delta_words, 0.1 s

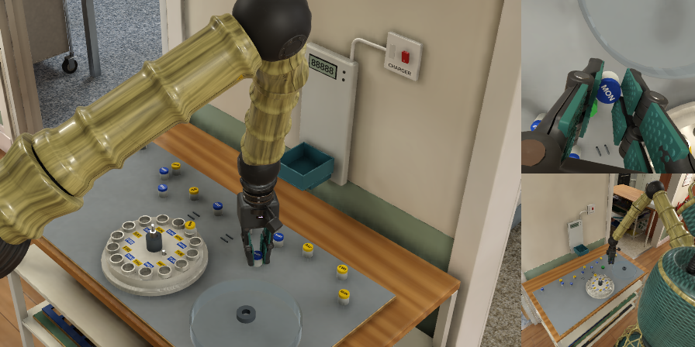R 14 1133 1301, 0 100 0, -98 0 -20, 21. Base. Camera 1243, 1 58 81, 100 -2 0

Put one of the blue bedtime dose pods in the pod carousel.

R left 51 up 5 away 33 cw 2 close 5 B500500500
